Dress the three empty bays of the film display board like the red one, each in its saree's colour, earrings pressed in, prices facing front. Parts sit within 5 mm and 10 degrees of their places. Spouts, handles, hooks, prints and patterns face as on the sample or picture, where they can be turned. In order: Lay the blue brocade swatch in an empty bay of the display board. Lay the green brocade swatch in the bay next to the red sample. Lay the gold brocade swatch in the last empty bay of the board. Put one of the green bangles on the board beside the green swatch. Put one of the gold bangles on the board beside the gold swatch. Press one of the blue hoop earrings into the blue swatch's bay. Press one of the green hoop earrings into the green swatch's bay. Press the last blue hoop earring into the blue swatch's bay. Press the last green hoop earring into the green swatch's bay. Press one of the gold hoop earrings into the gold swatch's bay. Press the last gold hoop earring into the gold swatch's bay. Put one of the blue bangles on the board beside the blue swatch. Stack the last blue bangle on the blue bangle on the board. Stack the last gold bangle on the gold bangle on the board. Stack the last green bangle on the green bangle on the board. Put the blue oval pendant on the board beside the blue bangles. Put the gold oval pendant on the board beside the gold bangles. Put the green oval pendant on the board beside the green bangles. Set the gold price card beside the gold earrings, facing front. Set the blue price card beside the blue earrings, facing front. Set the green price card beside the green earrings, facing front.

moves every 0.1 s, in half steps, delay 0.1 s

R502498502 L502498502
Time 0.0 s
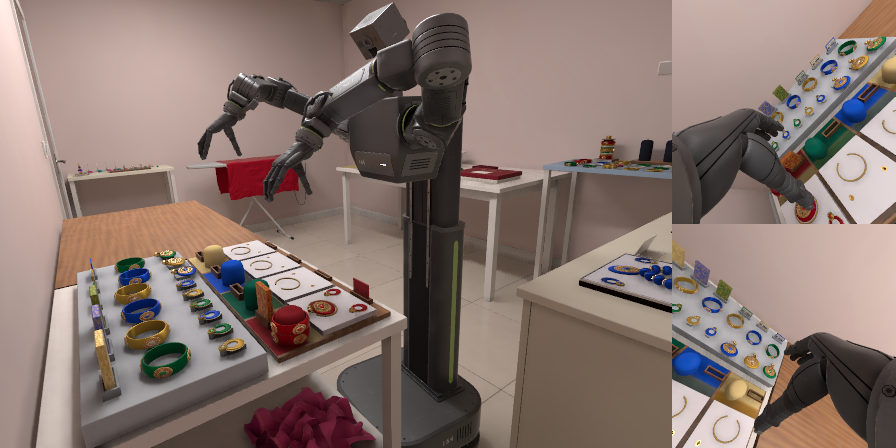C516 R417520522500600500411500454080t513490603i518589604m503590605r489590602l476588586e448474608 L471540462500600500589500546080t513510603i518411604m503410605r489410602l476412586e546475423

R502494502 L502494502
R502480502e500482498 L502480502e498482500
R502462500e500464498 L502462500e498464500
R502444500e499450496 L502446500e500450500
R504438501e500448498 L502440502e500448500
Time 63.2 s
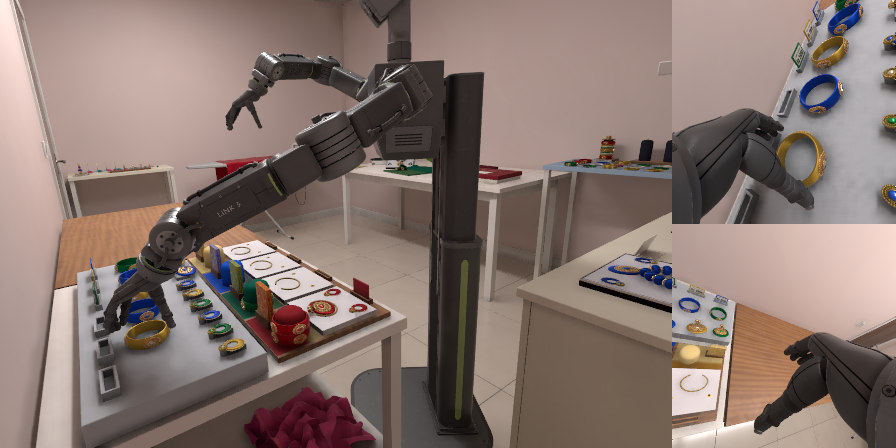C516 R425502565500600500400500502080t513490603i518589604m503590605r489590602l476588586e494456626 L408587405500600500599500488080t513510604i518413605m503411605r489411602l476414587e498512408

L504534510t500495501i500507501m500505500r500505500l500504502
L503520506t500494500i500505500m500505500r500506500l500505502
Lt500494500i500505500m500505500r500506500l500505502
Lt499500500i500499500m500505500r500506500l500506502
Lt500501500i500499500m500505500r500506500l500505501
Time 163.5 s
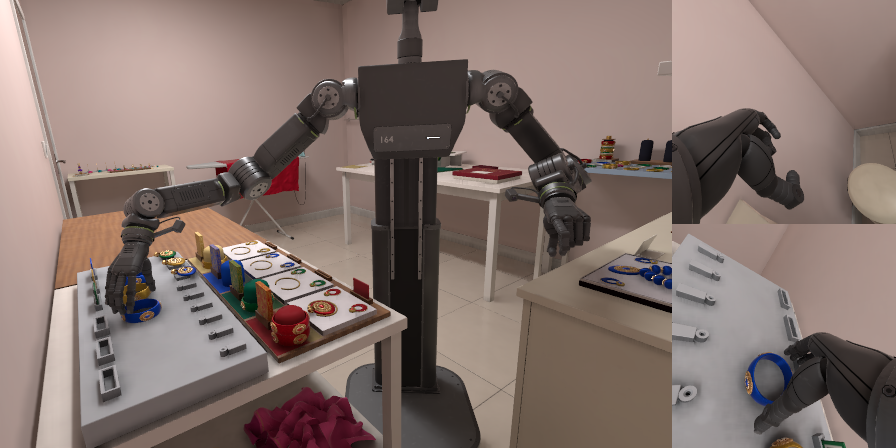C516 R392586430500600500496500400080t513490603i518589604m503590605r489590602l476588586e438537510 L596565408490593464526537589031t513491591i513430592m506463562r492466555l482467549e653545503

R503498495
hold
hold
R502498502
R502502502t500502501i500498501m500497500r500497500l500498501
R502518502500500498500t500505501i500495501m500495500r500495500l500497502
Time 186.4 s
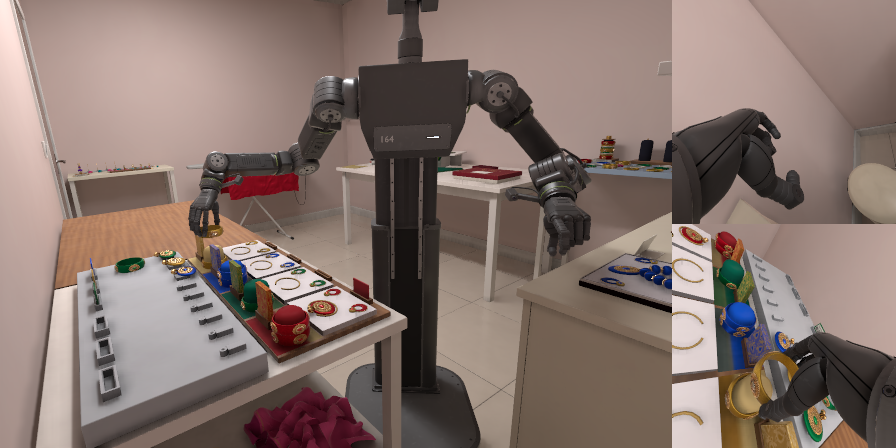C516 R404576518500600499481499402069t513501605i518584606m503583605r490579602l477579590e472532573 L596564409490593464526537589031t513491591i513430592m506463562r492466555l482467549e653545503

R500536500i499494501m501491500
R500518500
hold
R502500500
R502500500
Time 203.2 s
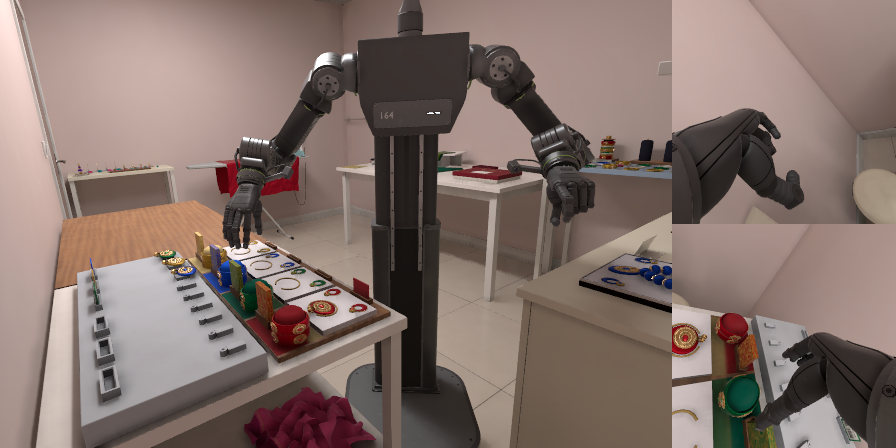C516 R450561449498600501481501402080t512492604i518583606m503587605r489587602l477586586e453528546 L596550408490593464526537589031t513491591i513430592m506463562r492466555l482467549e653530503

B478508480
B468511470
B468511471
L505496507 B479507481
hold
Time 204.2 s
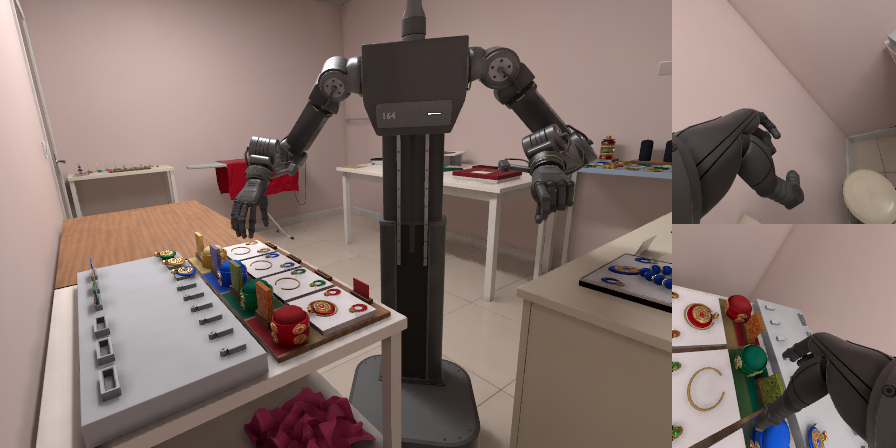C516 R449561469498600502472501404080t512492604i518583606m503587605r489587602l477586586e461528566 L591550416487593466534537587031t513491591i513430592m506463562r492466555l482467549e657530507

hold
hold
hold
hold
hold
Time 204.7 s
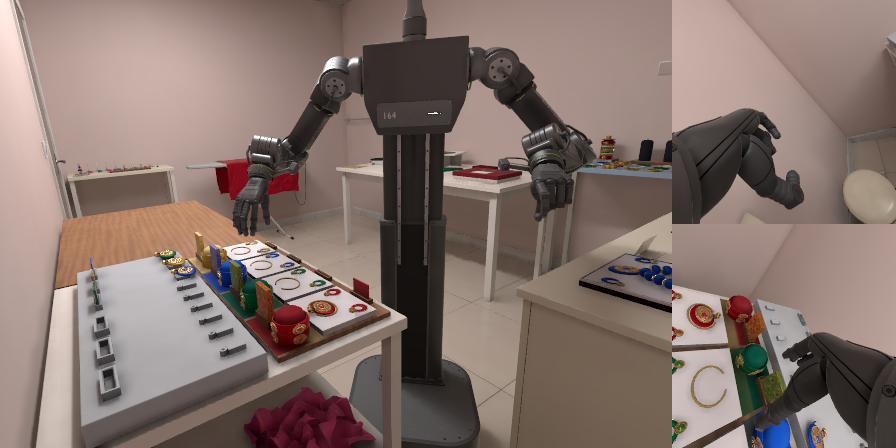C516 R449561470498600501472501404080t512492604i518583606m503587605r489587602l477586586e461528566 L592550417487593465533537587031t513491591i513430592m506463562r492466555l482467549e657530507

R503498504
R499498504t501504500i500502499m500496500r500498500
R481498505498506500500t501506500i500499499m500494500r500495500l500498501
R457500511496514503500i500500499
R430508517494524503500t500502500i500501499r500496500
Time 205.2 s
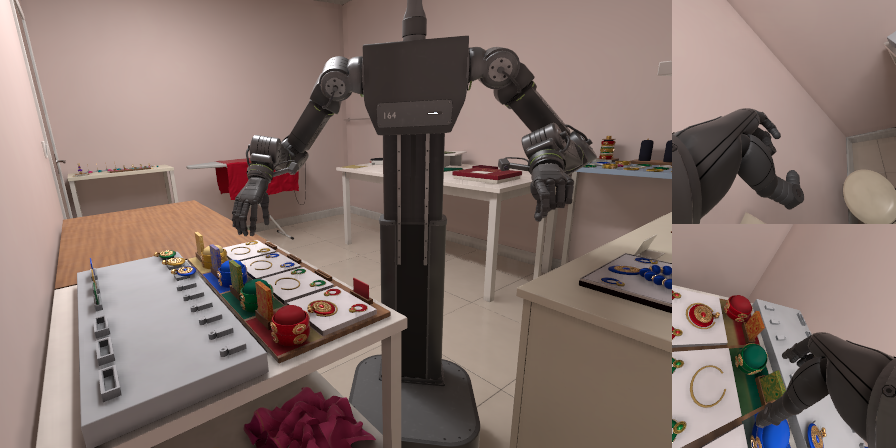C516 R448561471498600501470500404072t513497604i517580607m503583605r489584602l477585587e461528567 L592550417487593465533537587031t513491591i513430592m506463562r492466555l482467549e657530507

R408518523492530503500i500503498l500497502
R395528525491536506500i500503498l500497502
R389534528491538506500t500503500i500507498m500499500
R389538528491538506500t500508501i500505499m500498500
R389538528491538506500t500499500i500503498m500500501
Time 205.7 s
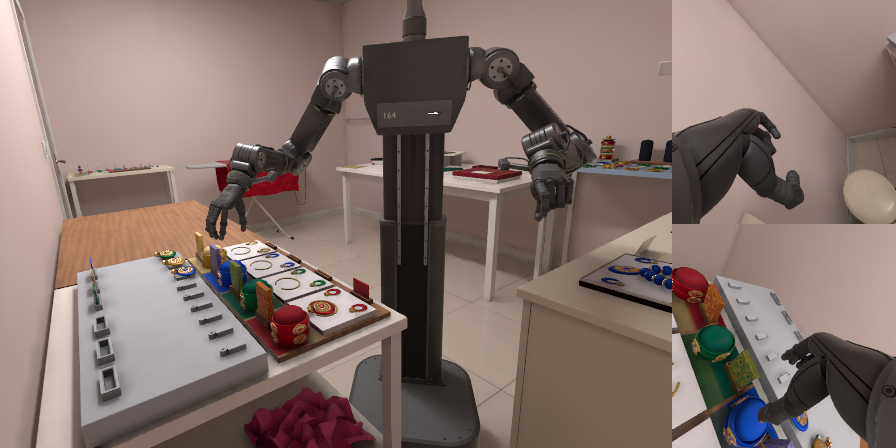C516 R426566475495600495448494415069t513499604i517581607m503581605r489581602l477582589e464530568 L592550417487593465533537587031t513491591i513430592m506463562r492466555l482467549e657530507

R389538526491538507500t500497500
R391538525493536507500i500499499m500501500
R401544524493534507500i500499500
R416550519493528505500
R440552516495522505500
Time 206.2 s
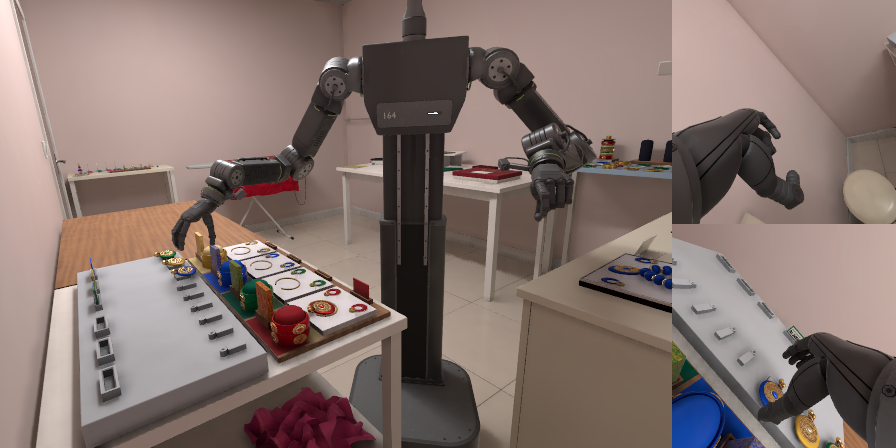C516 R402575480490599491428487432070t513498605i517582605m503581605r489581602l477582589e465534561 L592550417487593465533537587031t513491591i513430592m506463562r492466555l482467549e657530507

R459550511496514503500
R479540505498508502500
R490528504
R498514502
hold
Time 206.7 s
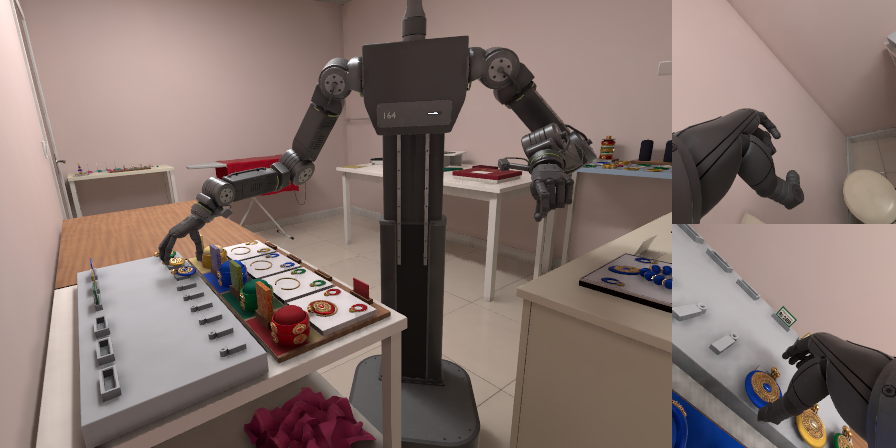C516 R395585482488599490422484439070t513498605i517581606m503581605r489581602l477582589e466536557 L592550417487593465533537587031t513491591i513430592m506463562r492466555l482467549e657530507

hold
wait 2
Rt500498500i501502500m500501500r500494500l500499501
Rt500495500i502504500m501504501r500471493l502483504
Rt500493499i502506499m502507500r501455474l505460494
Rt500494499m502507500r502462459l506453472
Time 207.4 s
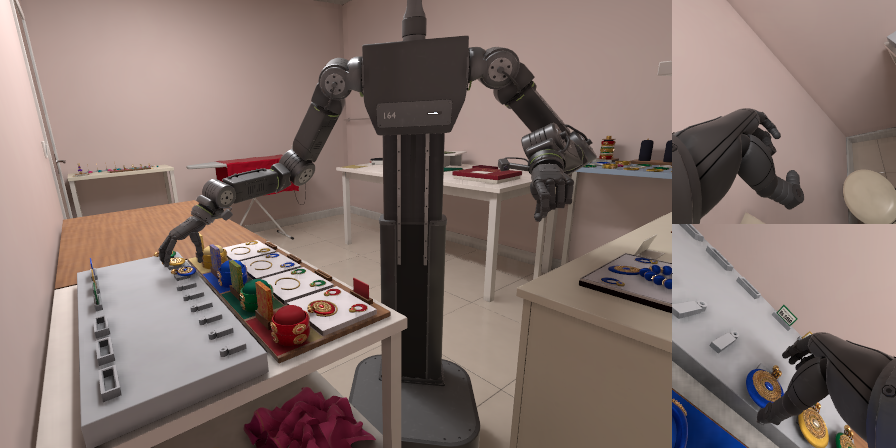C516 R395585482488599490422484439077t513494605i519584606m504583606r489562599l478571592e466536557 L592550417487593465533537587031t513491591i513430592m506463562r492466555l482467549e657530507

Ri501504499r501481465l503470459
Rr500497480l501491470
Rr500500492l499501485
Rr501500496l500501496
Rl500501497
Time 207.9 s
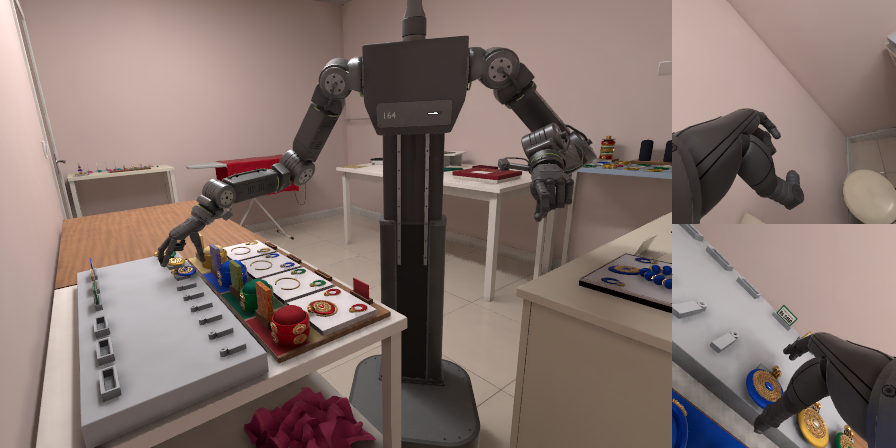C516 R395585482488599490422484439080t513490603i520589604m505589605r491534558l482532552e466536557 L592550417487593465533537587031t513491591i513430592m506463562r492466555l482467549e657530507

Rr501500498
Rr500500499
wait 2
R502516500500502500500t500508501i500495501m500496500
R502530498
R502534498i500495501m500495500
R502524500i500496500m500495500
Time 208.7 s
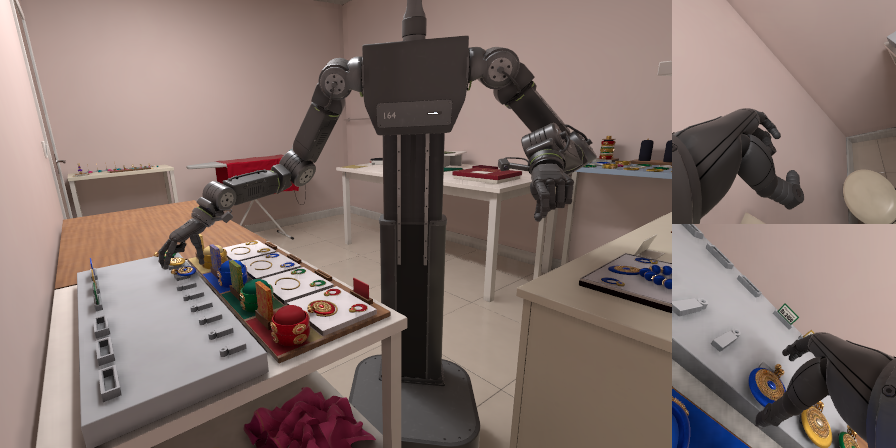C516 R395588481488599490422484440076t513497604i520584605m505586605r492534556l482533550e467537555 L592550417487593465533537587031t513491591i513430592m506463562r492466555l482467549e657530507

R500512500t500501500i500498500m500501500
Rt500506501i500498500m500499500r500500499
R500500502t500501500m500498500r500499500
Rt500499500r500500501
Rr500500501
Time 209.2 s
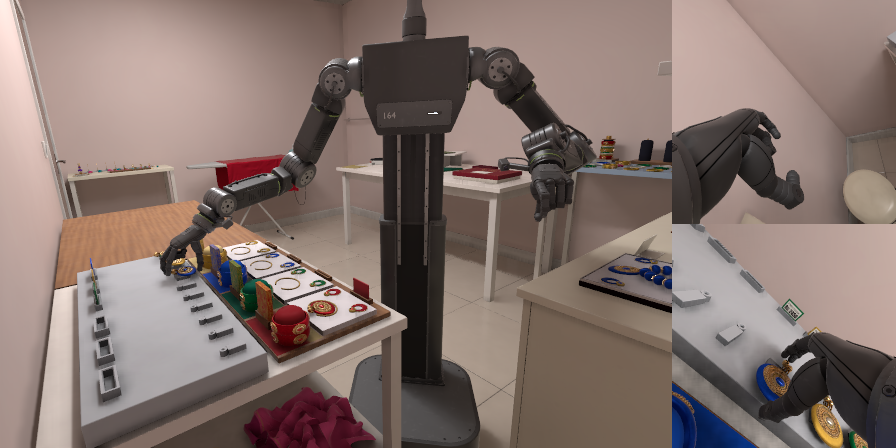C516 R395591481488599490422484440068t513500605i520581606m505582605r492533555l482533550e467538555 L592550417487593465533537587031t513491591i513430592m506463562r492466555l482467549e657530507

Rt500502500i500498500m500498500
Rt500505500i500496500m500495500
Ri500496500
Rt500504500i500496500m500495500
Rt500504500i500496500m500495500
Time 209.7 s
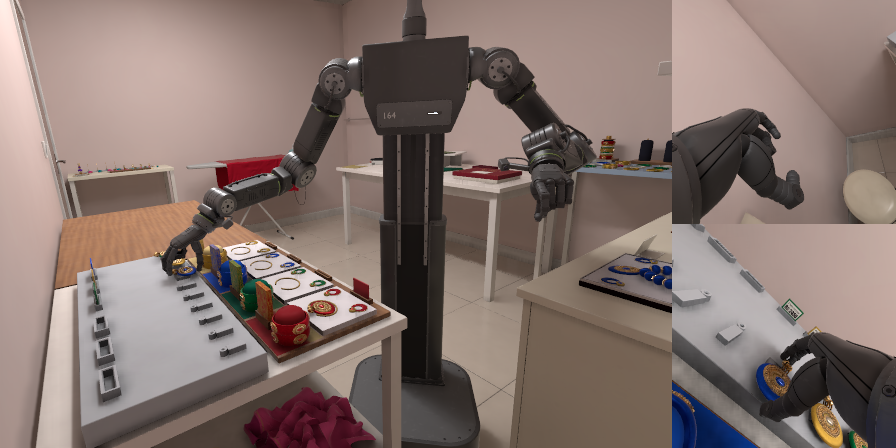C516 R395591481488599490422484440060t513503605i520577605m505576605r492534556l482533550e467538555 L592550417487593465533537587031t513491591i513430592m506463562r492466555l482467549e657530507

Rt500504500i500496500m500495500
Rt500499500i500496500m500499500
Rt500502500i500499500r500500499l501500499
Rt500503500i500501500r500500498
Rt500505500i500501500m500499500l500500498
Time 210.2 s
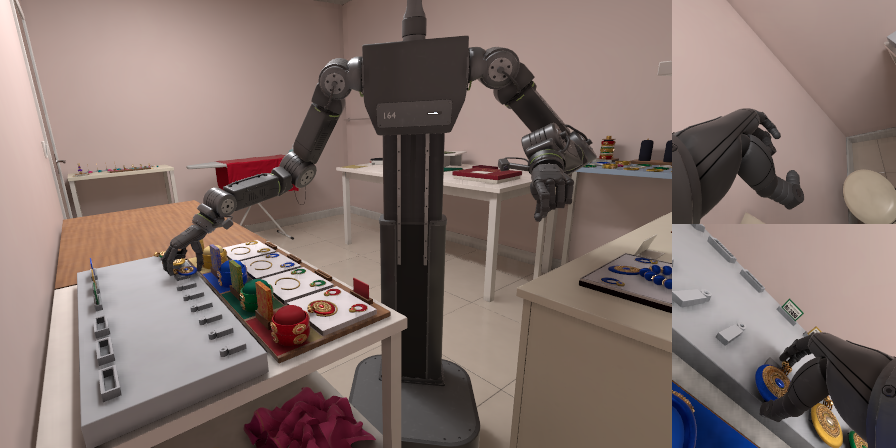C516 R395591481488599490422484440058t513504604i520575605m505574605r492534555l482533550e467538555 L592550417487593465533537587031t513491591i513430592m506463562r492466555l482467549e657530507

Rt500504500r500500498
Rt500503500i500498500l500500499
R502496502t500502500r500501499
R502484502
R502468502
R507442503
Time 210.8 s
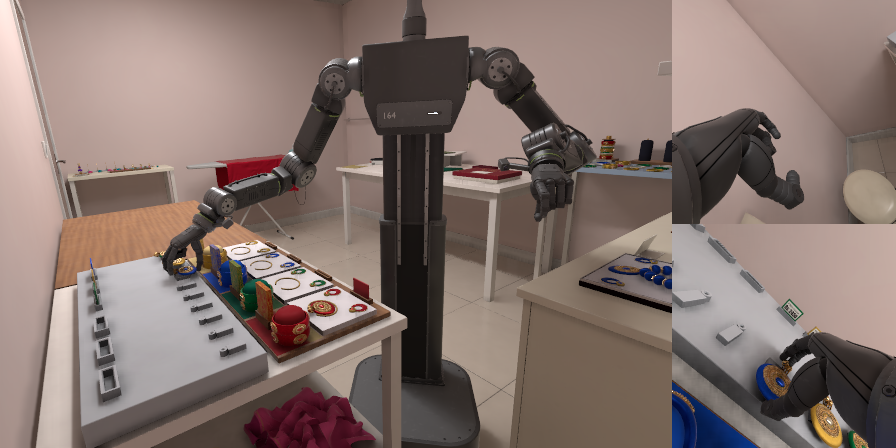C516 R395589481488599490422484440058t513504604i520575605m505574606r492534553l482533548e467537556 L592550417487593465533537587031t513491591i513430592m506463562r492466555l482467549e657530507

R515422508502500500500
R542414520504500497500
R568420532503500495500
R594448544505500491500
R609474552506500489500
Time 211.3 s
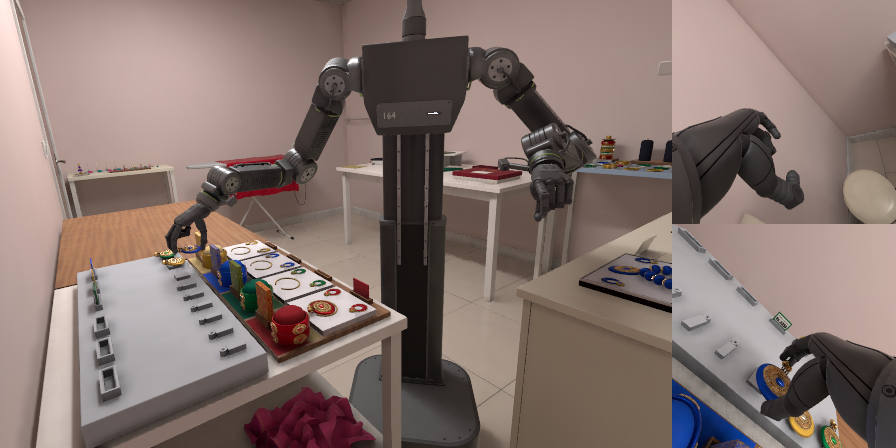C516 R403573485489599492422486439058t513504604i520575605m505574606r492534553l482533548e471535565 L592550417487593465533537587031t513491591i513430592m506463562r492466555l482467549e657530507

R616492555506502489500
R618502554506502489500
R616518553506502489500e582488556
R609536550506500489500e570478558
R592558542507500491500e549472551
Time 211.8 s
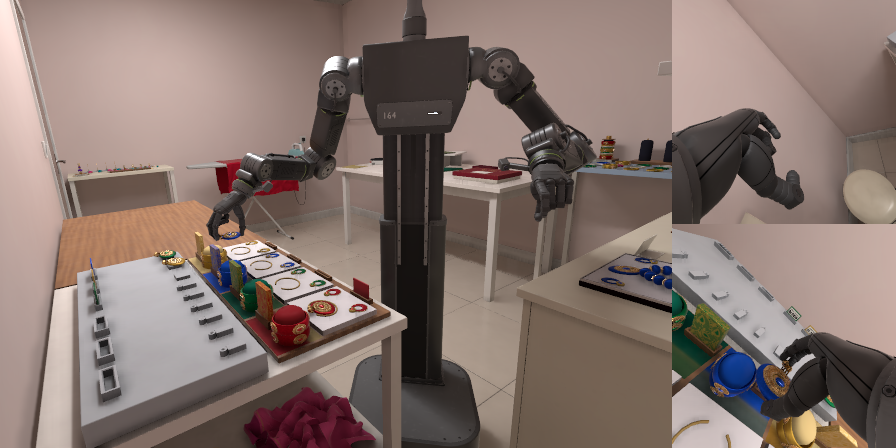C516 R428573496496600497420495440058t513504604i520575605m505574606r492534553l482533548e488533578 L592550417487593465533537587031t513491591i513430592m506463562r492466555l482467549e657530507

R570574533505500493500e523472541
R542578520e509484521
R520572509
R507556503
R502538502
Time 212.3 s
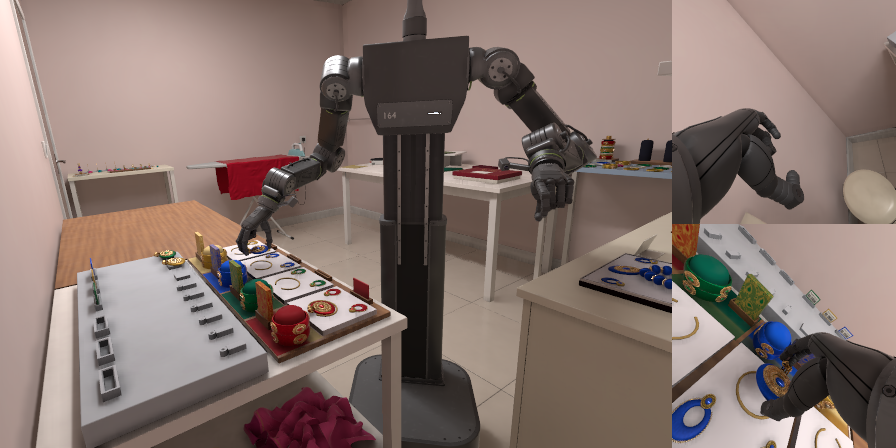C516 R440588502500600499420499440058t513504604i520575605m505574606r492534553l482533548e492531582 L592550417487593465533537587031t513491591i513430592m506463562r492466555l482467549e657530507

R500520502
hold
hold
Rt501503500i499499500
hold
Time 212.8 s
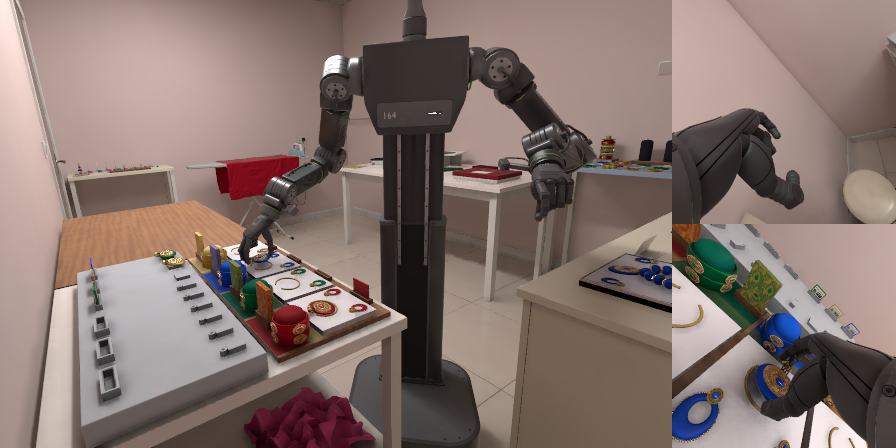C516 R440592502500600499420500440058t513504604i520575605m505574606r492534553l482533548e493532582 L592550417487593465533537587031t513491591i513430592m506463562r492466555l482467549e657530507

hold
hold
hold
hold
R498512500500500498500
R498522500
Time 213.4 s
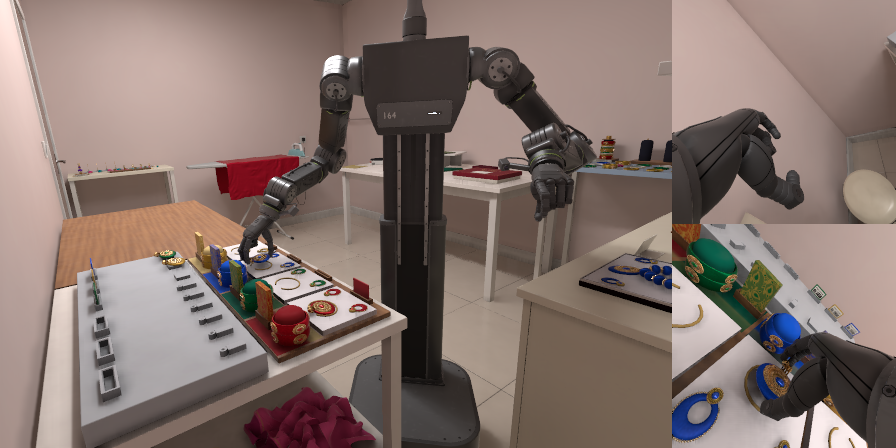C516 R440593502500600499420500440058t513505604i520575605m505574606r492534553l482533548e493532581 L592550417487593465533537587031t513491591i513430592m506463562r492466555l482467549e657530507

R498522500
hold
hold
hold
Rt499502500
R500500502t500501500i500499500m500499500
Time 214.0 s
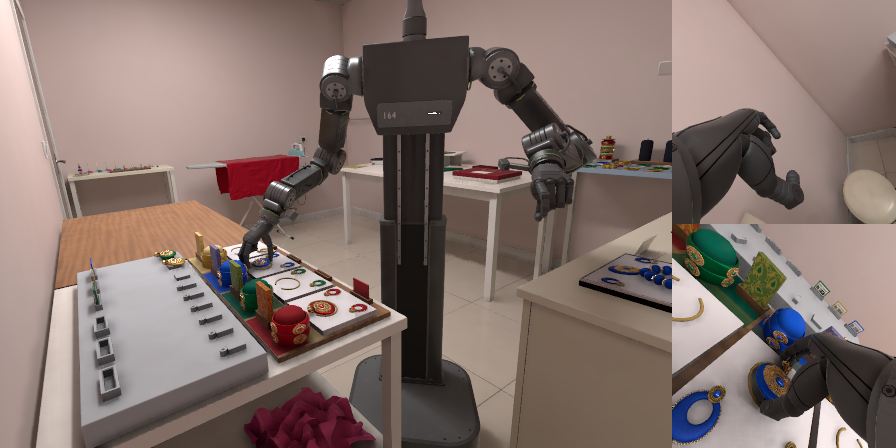C516 R440595502501600499420500440058t513505604i520575605m505574606r492534553l482533548e493532581 L592550417487593465533537587031t513491591i513430592m506463562r492466555l482467549e657530507

Rt500499500i500501500m500501500
Rt500499500i500502500m500502500
R500500500t500498500i500503500m500503500
R500496500t500497500i500503500m500503500
R500478500t500494500i500504500m500505500r500500501
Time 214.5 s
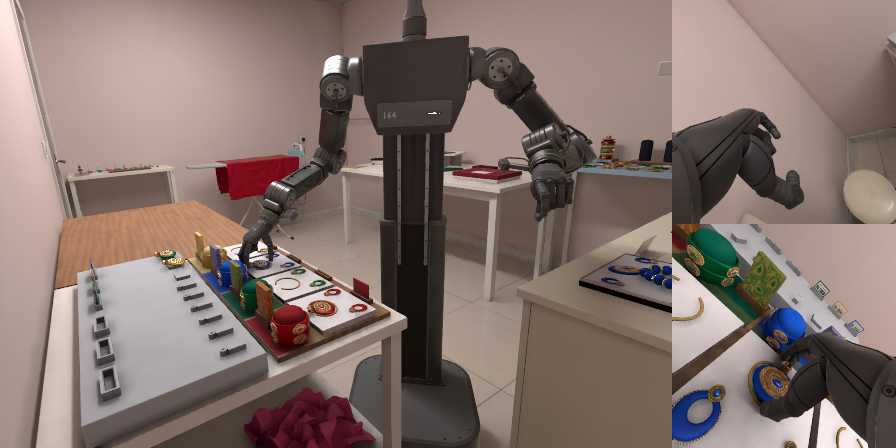C516 R440595502501600499420500440063t513502604i520578605m505577606r492534553l482533548e493532581 L592550417487593465533537587031t513491591i513430592m506463562r492466555l482467549e657530507

R498454500m500503500l500500501
R490424502498500500500i500501500r500500502
R478406501l500500501
R447408500496500503500l500500501
R417422501497498505500
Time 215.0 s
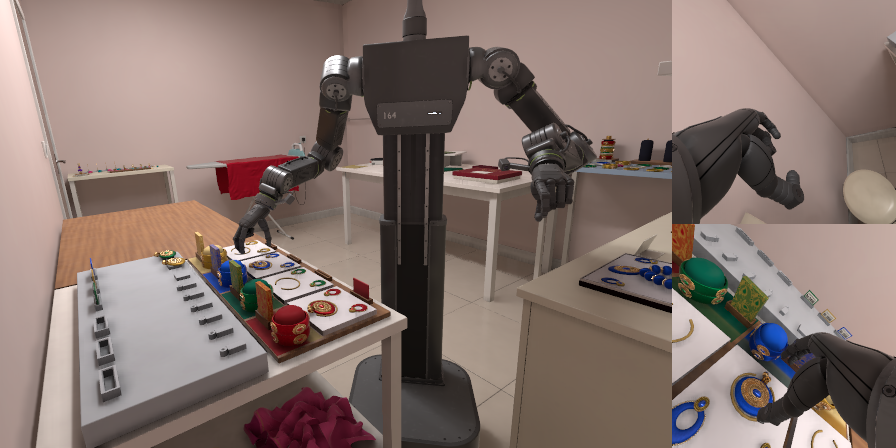C516 R436580502500600498420499440070t513497604i520580605m505580606r492534555l482533549e488528584 L592550417487593465533537587031t513491591i513430592m506463562r492466555l482467549e657530507

R391448499495496507500
R376470499495496509500
R370486498493496509500
R370494498493498509500e420474478
R370498498493498509500
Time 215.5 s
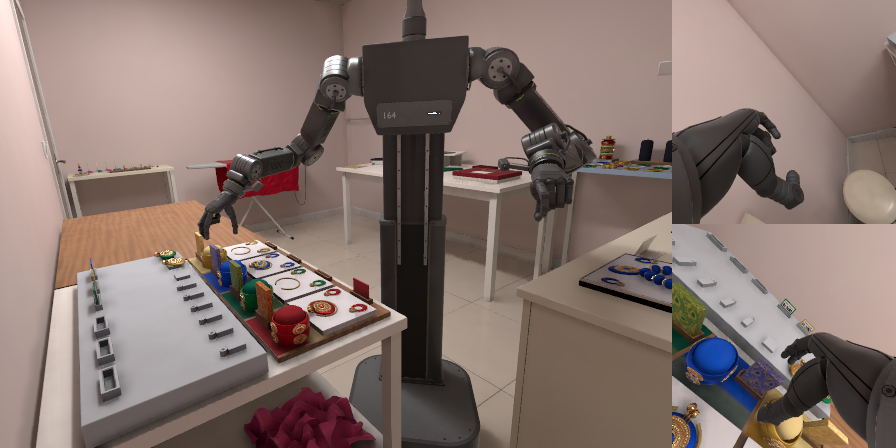C516 R409573501495600494422493438070t513497604i520580605m505580606r492534555l482533550e469522582 L592550417487593465533537587031t513491591i513430592m506463562r492466555l482467549e657530507

R372504500496496511500t499501500r500499500
R383520500495496509500
R397540502495498509500
R421552502
R446554503497500507500
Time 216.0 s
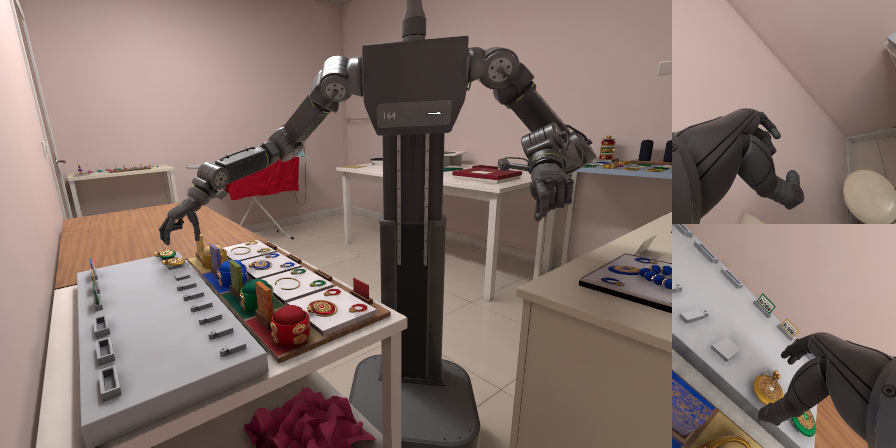C516 R384578501490599490424486436069t512498604i520580605m505580606r492533555l482533550e455518573 L592550417487593465533537587031t513491591i513430592m506463562r492466555l482467549e657530507

R470546503
R488534502
R496518503
hold
hold
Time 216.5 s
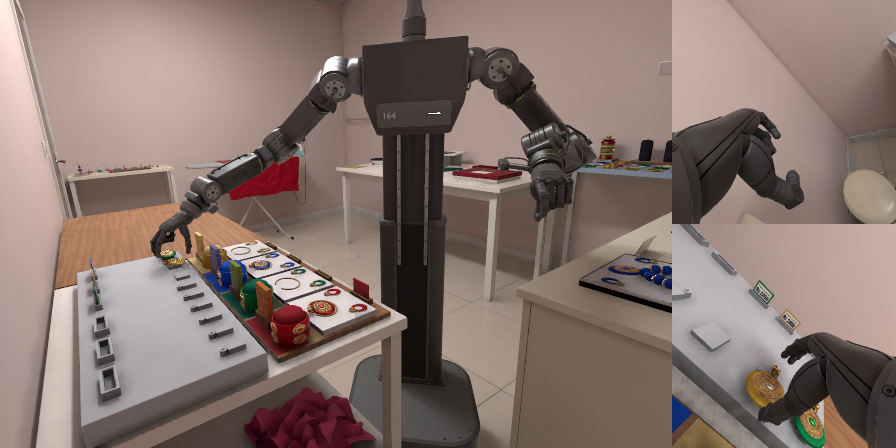C516 R380585501488599489424484437069t512498604i520580605m505580606r492533555l482533550e453519569 L592550417487593465533537587031t513491591i513430592m506463562r492466555l482467549e657530507

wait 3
R504500499
hold
hold
R502498502
hold
hold
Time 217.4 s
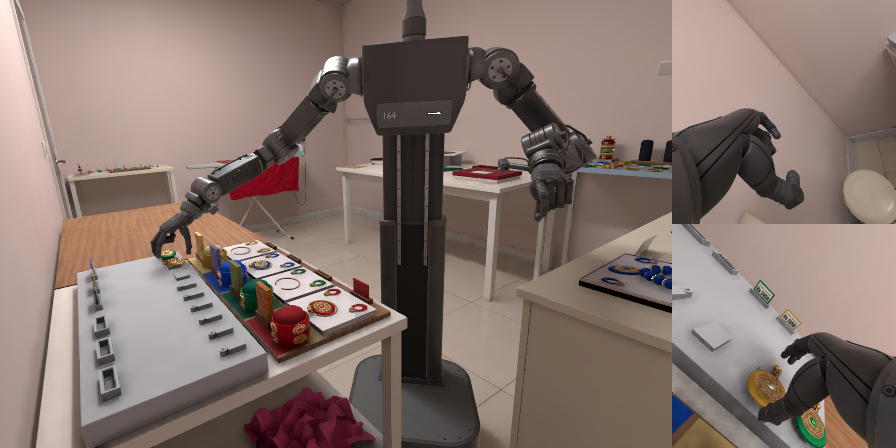C516 R380585501488599489424484437069t512498604i520580605m505580606r492533555l482533550e453519569 L592550417487593465533537587031t513491591i513430592m506463562r492466555l482467549e657530507

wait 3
R502512500500496500500
R502526498502494500500
R500530498
R500522498
R502512500
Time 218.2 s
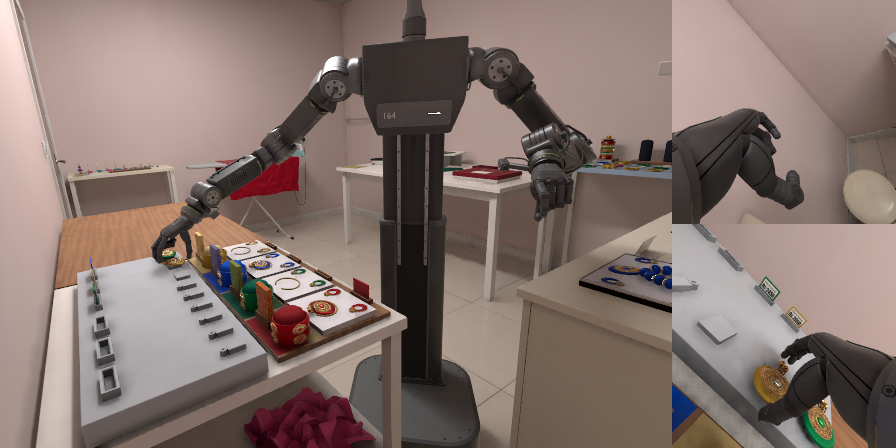C516 R380590500489599490426485434069t512498604i520580605m505580606r492533555l482533550e451520567 L592550417487593465533537587031t513491591i513430592m506463562r492466555l482467549e657530507

hold
hold
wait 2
Rt500506500i500495500m500496500
R500498502498500502500
Rt500506500i500495500m500496500
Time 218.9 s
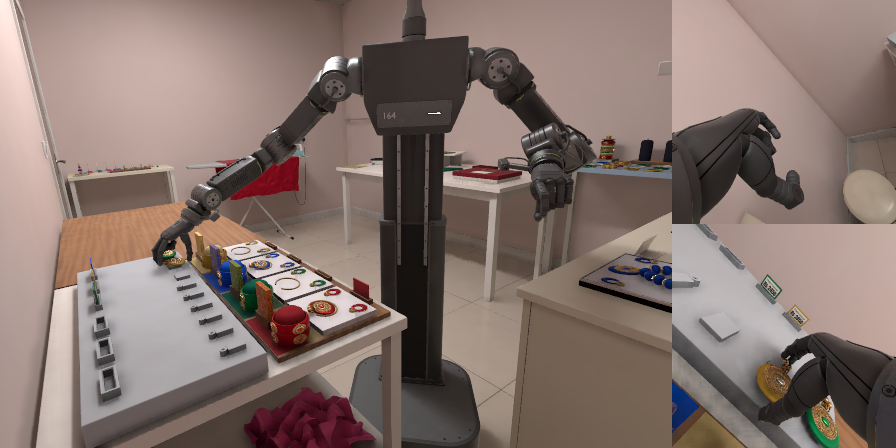C516 R380591500489599490426485434064t512501604i520578605m505578606r492533555l482533550e452520567 L592550417487593465533537587031t513491591i513430592m506463562r492466555l482467549e657530507

R502498502t500506500i500495500m500495500
R502498500500500500500t500506500i500495500m500495500
Rt500501500i500499500m500499500
Rt500503500
Rr500501499l500500499
